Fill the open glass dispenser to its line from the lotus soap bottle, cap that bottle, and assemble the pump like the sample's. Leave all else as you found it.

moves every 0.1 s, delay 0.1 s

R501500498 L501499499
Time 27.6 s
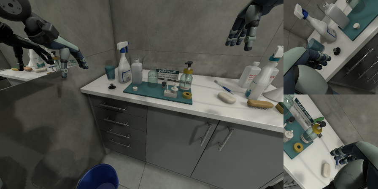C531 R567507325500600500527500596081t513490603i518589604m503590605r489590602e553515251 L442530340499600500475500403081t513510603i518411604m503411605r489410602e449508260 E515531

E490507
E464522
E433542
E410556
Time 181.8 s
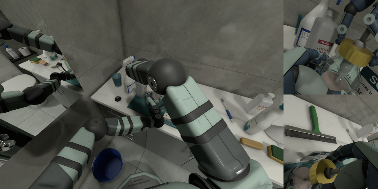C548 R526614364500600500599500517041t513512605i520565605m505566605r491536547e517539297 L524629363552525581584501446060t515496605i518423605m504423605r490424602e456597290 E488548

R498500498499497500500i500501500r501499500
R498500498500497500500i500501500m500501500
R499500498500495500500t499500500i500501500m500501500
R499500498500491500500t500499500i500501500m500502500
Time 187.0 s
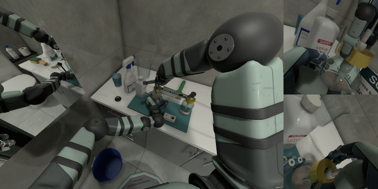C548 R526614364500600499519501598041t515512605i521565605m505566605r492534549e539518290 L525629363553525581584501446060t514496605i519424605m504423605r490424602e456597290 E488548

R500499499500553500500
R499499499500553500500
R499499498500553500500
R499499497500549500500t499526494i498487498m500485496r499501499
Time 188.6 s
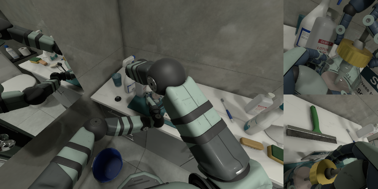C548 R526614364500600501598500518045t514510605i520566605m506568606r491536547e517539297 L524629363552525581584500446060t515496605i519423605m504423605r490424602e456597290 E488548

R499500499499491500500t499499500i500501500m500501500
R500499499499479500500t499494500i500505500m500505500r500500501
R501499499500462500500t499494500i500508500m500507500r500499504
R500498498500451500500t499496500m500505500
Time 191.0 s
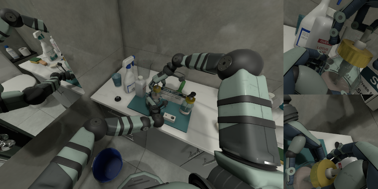C548 R526614363500600501401500486057t513505605i520574606m506573606r492534556e565538306 L524629363552525582584501446060t515496605i519423605m504423605r490424602e456597290 E488548

Rt500505500i500495500m500494500
R499499498500503500500t500508500i500492500m500491500
R499499499500504500500t500510500i500490500m500494500
R499499499500508500500t500504500i500496500m500499499
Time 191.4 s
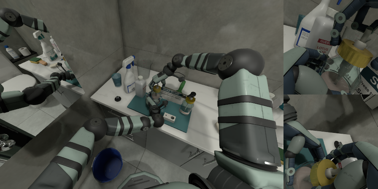C548 R526614363500600501401500489048t513509605i520570606m506569606r492534556e565538306 L524629363552525582584501446060t515496605i519423605m504423605r490424602e456597290 E488548

R500500499500513500500t500498500i500495500
R500500499500528499500t501508499i499496499m499493498r500500499
R500500500500542499500t502519497i499491499m499487498r500500497
R500499500501550499500t503528493i498487497m499484496
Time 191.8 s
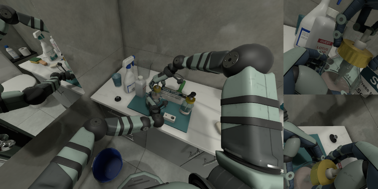C548 R526614363500600500402500519044t512511605i520565605m506568605r492534555e564529300 L524629363552525581584501446060t515496605i519423605m504423605r490424602e456597290 E488548

R501499500501552500500
R501500500501551500500t502527493i498485497m499483495r500500498
R501499500501551499500r500500498
R501499500501551499500r500500498
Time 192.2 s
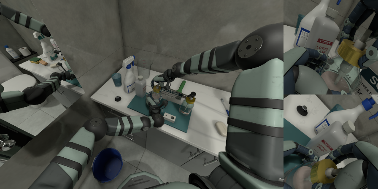C548 R525614363500600500433500574041t514513604i520566605m505568605r492534552e560521294 L524629363552525581584501446060t515496605i519423605m504423605r490424602e456597290 E488548

R501499500501552499500r500500498
R501499500500552500500 Lt503453486i497528497r501506500
R501499500500552500500t500526493r500500498
R501499500501552500500
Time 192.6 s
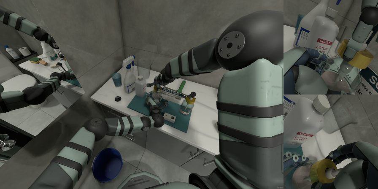C548 R526615363500600499500501600041t515513604i520566605m505567605r492534550e544517290 L525629363553525581584501446060t514496605i519424605m504423605r491424602e456597290 E488548

R500499500501552499500
R500499499500553500500t498527493r499501499
R500499499500553500500
R500499498500553500500
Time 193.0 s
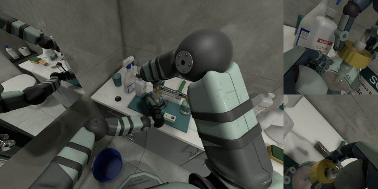C548 R526615364500600500568501574041t515512604i520564605m505566605r492534549e527524292 L525629363553525581584501446060t515496605i517423605m504423605r491424602e457597290 E488548

R499499498500549500500
R498499497500532501500i499487497m500485496r500501499
hold
hold
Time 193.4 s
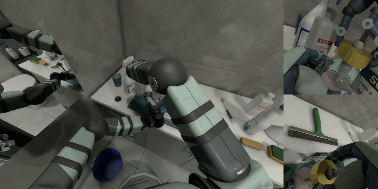C548 R526615365500600500598500518041t511512604i521564605m506567606r491535548e517540297 L525629362553525581584501445060t515496605i517423605m504423605r491424602e456597289 E488548

hold
Rt503526494i498489498m499485496r500501500
hold
Rt503525495
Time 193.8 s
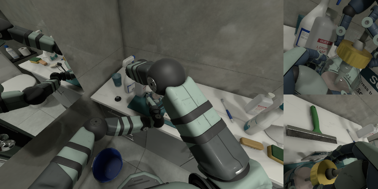C548 R526615365500600501598500517041t511512604i521564605m506567606r491536547e516540297 L524629363553525581584501445060t515496605i517423605m504423605r491424602e456597290 E488548

R500499498500500500500
hold
Rm499486496
hold
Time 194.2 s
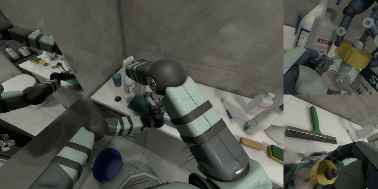C548 R526615365500600501598500517041t511511604i521563605m506566606r491537547e516540297 L524629363553525581584501445060t515496605i517423605m504423605r491424602e456597290 E488548

Rt502516498i499494499m499492498
R498499498499499501500t500503500i500499500m500498500
R497499497498498501500t500499500i500501500m500501500
R497500497499497500500
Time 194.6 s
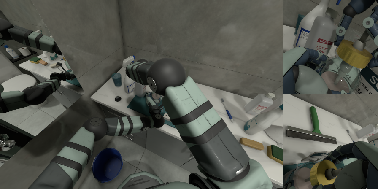C548 R526615365500600501598500518043t511510605i521564605m506567606r491537547e517539297 L524629363553525581584501445060t515496605i517423605m504423605r491424602e456597290 E488548

R498500498499495500500t499500500i500501500m500501500
R498500498499492501500t499499500i500501500m500501500
R499500498499484501500t499496500i500504500m500504500
R500499499499469500500t500494500i499509500m500507500r500499503
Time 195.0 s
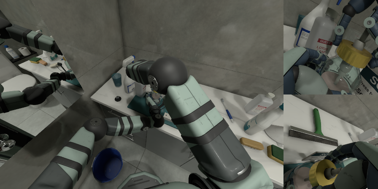C548 R526615365500600500597500525046t511508605i521566605m506568606r491537547e518538297 L524629363552525581584501446060t515496605i517423605m504423605r491424602e456597290 E488548

R500499499499456499500t501496500m499505500r500499504 Lt501454486i500528497r499506500
R500499498500451500500t501499500i499505500r500499504
R500500498500450500500t501501500i499501500r500499504
R500500498500450500500m500500499r500499504
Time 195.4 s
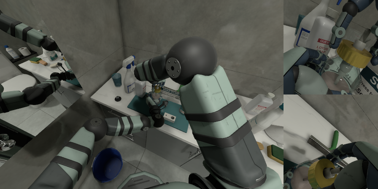C548 R526615364500600499569500572058t512504605i520574606m506574606r491535551e527525292 L524629363552525581584501446060t515496605i518423605m504423605r490424602e456597290 E488548

R500500499499451500500
R500499499499451500500r500499502
R500500499499450500500
R499500499500450500500
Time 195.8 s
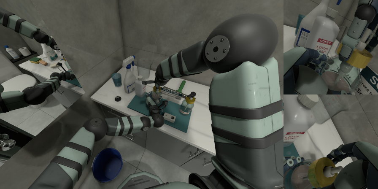C548 R526615364500600499505501600057t512505605i520574606m505574605r491534554e543517290 L524629363552525581584501446060t515496605i518423605m504423605r490424602e456597290 E488548

R499500499500458500500r500500501
R499499499500476500500
hold
hold
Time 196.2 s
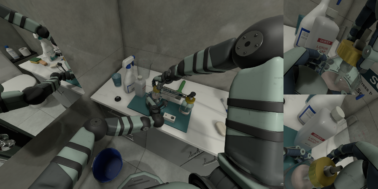C548 R526615364500600500451500587057t512505605i520574606m506574605r491534555e556519293 L524629363552525582584501446060t515496605i518423605m504423605r490424602e455597290 E488548

R499499499500500500500
hold
hold
hold
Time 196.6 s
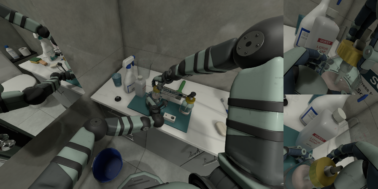C548 R526614363500600500450500587057t512505605i520574606m506574605r491534556e557519293 L524629363552525582584501446060t515496605i518423605m504423605r490424602e456597290 E488548

hold
R499500499
Rt500502500i500499500m500498500
R499500499500501500500t500505500i500495500m500494500
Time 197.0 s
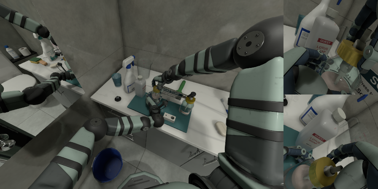C548 R526614363500600500450500587057t512505605i520574606m506574605r491534556e557519293 L524629363552525582584501446060t515496605i518423605m504423605r490424602e456597290 E488548

R499499499500503500500t500509500i500492500m500491500
R499499499500503500500t500510500i500490500
R499499499500504500500t500504500i500499500m500501500
R500500498500508500500t501501500i500499500m500499500
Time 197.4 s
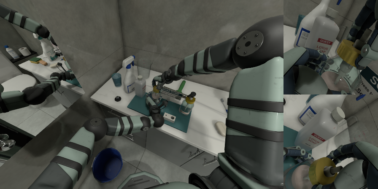C548 R526615364500600500453500588045t512511605i520568606m506568605r491534556e556519293 L524629363552525582584501446060t515496605i518423605m504423605r490424602e456597290 E488548

R500499498500510500500t502511498i499494499m500493498r500500498
R500499499500508499500t503521496i499488498m499487497
R500500500500508499500t503526494i498485498m499485496r500500497
R500499499501517500500t504525494
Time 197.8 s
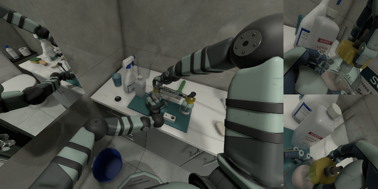C548 R526615363500600499463501593043t511513604i520568605m506568605r491534554e554518292 L524629363552525581584501446060t515496605i518423605m504423605r490424602e456597290 E488548

R500499499501526500500t505527493i498485497m499484496r500500498
R499499500501530500500r500500498
R500499500501528500500t507527493r500500498
R500499500501522500500
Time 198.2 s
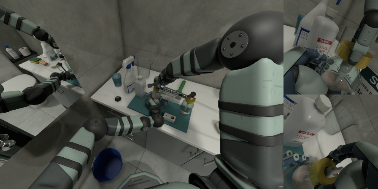C548 R526615364500600500493500600042t509513604i521566605m506567605r491534552e546517291 L524629363553525581584501445060t514496604i518423605m504423605r490424602e456597290 E488548

R501498499500515500500t510528493i497488498r500500498
R501498499500512500500
R501499499500511500500t513528493r500501498
R500499499500500500500 L500499499500500500500
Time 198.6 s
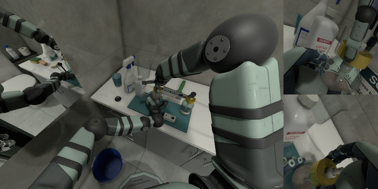C548 R526615364500600499517501599041t507513604i521566605m506567605r491534550e540518290 L524629363553525581583501445060t514496604i519424605m504423605r490424602e456597290 E488548

hold
Rt513528492i497487498r500501498
hold
Li499527497r501506500
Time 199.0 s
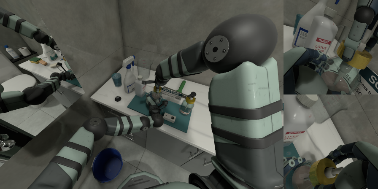C548 R526615364500600499516501599042t509513604i521566605m505567605r491535548e540518290 L524629363554525580583501444060t514496604i518423605m504423605r490424602e455597290 E488548

hold
hold
hold
Rt513528493r500501500
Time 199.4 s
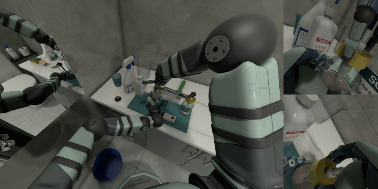C548 R526615364500600499516501599042t509513604i520566605m505567605r491536547e540518290 L524629363554525580583501444060t514496604i518423605m504423605r490424602e456597290 E488548

hold
hold
Rt512527493m499486496
Rt506513498i499494499m500493498
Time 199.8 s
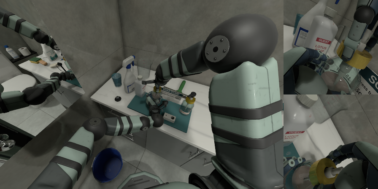C548 R526615364500600499516501599042t510512604i520566605m505567605r491537547e540518290 L524629363554525580583501444060t514495604i518423605m504422605r490424602e455597290 E488548

R499498499t499500500i500501500m501500500
R499497499t500499500m500501500
R499496498
R499495498t502500500i500501500m499501500
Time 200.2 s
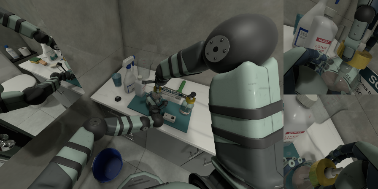C548 R526614364499600499516501599046t508510604i521567605m506569605r491537547e540518290 L525629363554525581583501444060t514496604i518423605m504423605r490424602e456597290 E488548

R499493498t501499500i500502500m500501500
R500486499t501495500i500505500m500505500r500499501
R501481498501499500500t502494500i499507500m500506500r500499504
R508481496503494499500t502496500i499505500m500505500
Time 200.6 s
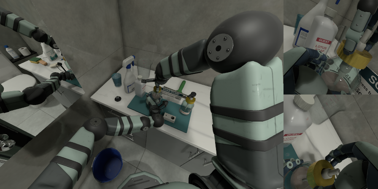C548 R526612364500600499517501599049t510509604i521570605m505571605r491536547e540516288 L524629363553525581583501445060t514496604i518423605m504423605r490424602e456597290 E488548

R517486492504488499500t502499500i499501500m500501500r500499504
R522493488506485499500i500498500m500499500r500499504
R524500486506484499500m500497500r500499504
R522507485506484498500i500499500m500498500
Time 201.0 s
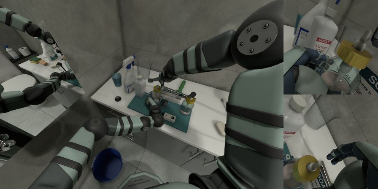C548 R532606361500600505502495600056t512506604i520574605m505575605r491535552e548512283 L525629363553525581583501445060t514495604i518423605m504423605r490424602e456597290 E488548

R520512485506485498500r500499502
R517518486506485499500
R514521487506484499500
R510524489506484498500
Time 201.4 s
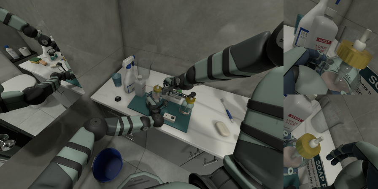C548 R540611356500599514480486597055t512506604i520573605m505573605r491534555e561512283 L524629363553525581583501445060t514496604i518423605m504423605r490424602e456597290 E488548

R507526491506485498500
R504525493504491499500
R503522495
R500513497
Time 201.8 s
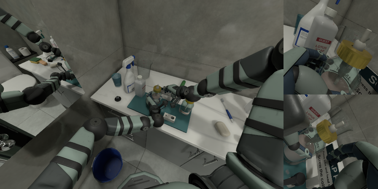C548 R543621353498597522462479590055t512506604i520573605m505573605r491534555e572519289 L524629363553525581583501445060t514495604i518423605m504423605r490424602e455597290 E488548

R499505498 Lt504453486
hold
hold
hold
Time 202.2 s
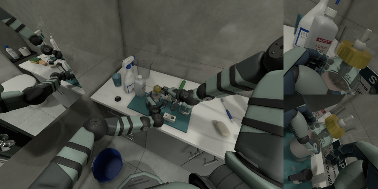C548 R544625352498597522462479590055t512506604i520573605m505573605r491534555e573521291 L524629363553525581583501445060t514495605i518423605m504423605r490424602e456597290 E488548

hold
hold
R497508500t501504500i500497500m500497500
R496517502t501506500i500495500m500495500
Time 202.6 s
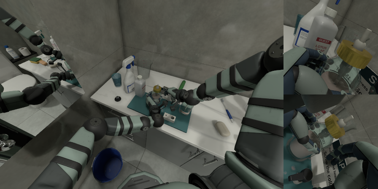C548 R544625352498597522462479590055t512506604i520573605m505573605r491534555e573521291 L524629363553525581583501445060t515495605i518423605m504423605r490424602e456597290 E488548

R494523506i500495500m500495500
R494522508t500506500i500495500m500495500
R495518505i500495500m500495500
R498512501t500504500i500498500m500498500
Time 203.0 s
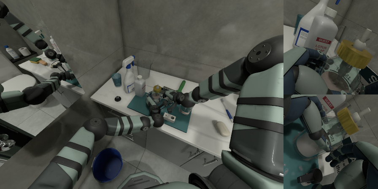C548 R542634355498597522462479590042t513512604i520567605m505567605r491534555e571529299 L524629363553525581583501445060t515495605i518423605m504423605r490424602e456597290 E488548

Rt501512499i500494500m500494499r500500498
R500501498t500501500i500499500m500499500r501500500
Rt500506499i500495499m500495499
Rt499496501i500501500m500501501r500500501
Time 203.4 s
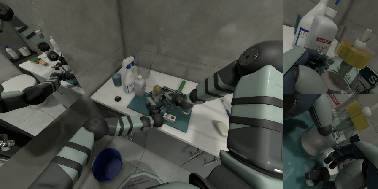C548 R542637355498597522462479590031t513519604i520563605m505563605r491534554e571531300 L524629363553525581583501445060t515495605i518423605m504423605r490424602e456597290 E488548

R499499499m500501500
hold
Rt500498500i500502500
hold
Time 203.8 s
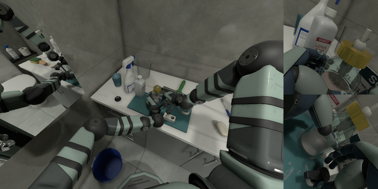C548 R542637355498597522462479590035t512516605i520564605m505563605r492534555e571531300 L524629363553525581583501445060t515495605i518423605m504423605r490424602e456597290 E488548

Rt500503500i500498500m500499500
R499500499t500507500i500494500m500495500
Rt500510500i500490500m500492500
R499500499t500511500i500489500m500489500
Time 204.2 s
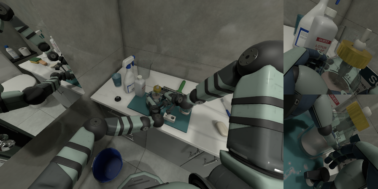C548 R542637355498597522462479590029t512519605i520561605m505561605r491534555e571531300 L524629363553525581583501445060t515495605i518423605m504423605r490424602e456597290 E488548

R499500499t500501499i500498500m500499500
R499501499t501505498m500501499r500500499
R499501499500499500500t501511496i500500499m500499498r500500498
Rt501514496i500497498m500496498
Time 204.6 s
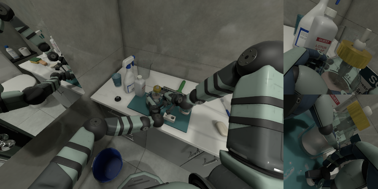C548 R542637355498597522462479590023t512521605i520556605m505557605r491534555e571531300 L524629363553525581583501445060t515495605i518423605m504423605r490424602e456597290 E488548

R499498500500500500500t501512497r500500497
R499496500t501512497i499494498m500494498
R498494500r500500498
R498489500r500500498
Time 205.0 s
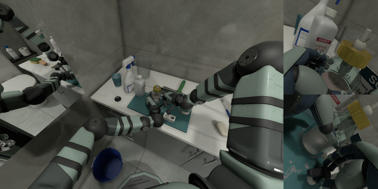C548 R542637355498598522462479590021t513524604i520556604m505557604r492534552e571531300 L524629363553525581583501445060t515495605i518423605m504423605r490424602e455597290 E488548

R499484498i500495499r500500498
R503476493r500500498
R507468486
R506459484r500501498
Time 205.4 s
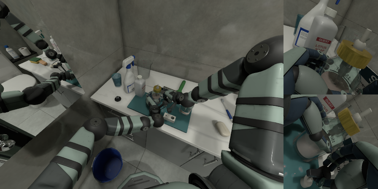C548 R542631354498598522462479590020t513524604i520556605m505557604r492534550e572526296 L524629363553525581583501445060t515495605i518423605m504423605r490424602e456597290 E488548

R502455485500499500500
R493453490500497500500
R486455496500495499500
R477459505500494500500r500501499
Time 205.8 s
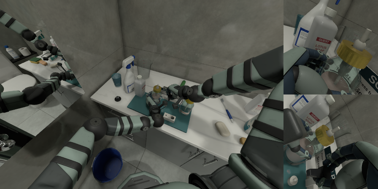C548 R542611349497597522459478589020t513524604i520556605m505557604r491535548e571511278 L524629363553525581583501445060t515495605i518423605m504423605r490424602e456597290 E488548

R472465513500493500500
R469472521500493500500
R471478525500494500500
R478484525500495500500
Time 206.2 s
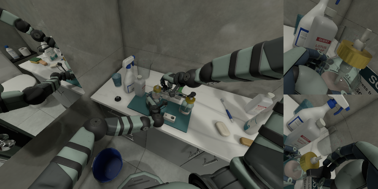C548 R532598354495597522451479585020t513524604i520556605m505557604r491535547e566508275 L524629363553525581583501445060t515495605i518423605m504423605r490424602e456597290 E488548

R486489521500496500500
R493494512
hold
hold
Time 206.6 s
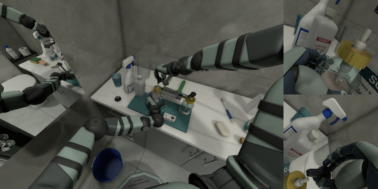C548 R526594363494598521446479582020t513524604i520556605m505557604r491536547e563510279 L524629363553525581584501445060t515495605i518423605m504423605r490424602e456597290 E488548

hold
hold
hold
R500499499
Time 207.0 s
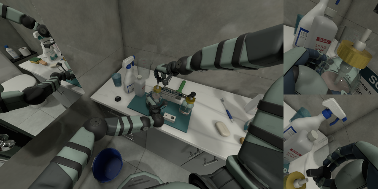C548 R526594363494598521447479582020t513524604i520556605m505557604r491536547e563510279 L524629363553525581583501445060t515495605i518423605m504423605r490424602e456597290 E488548

hold
hold
R500500498
Lt502453486
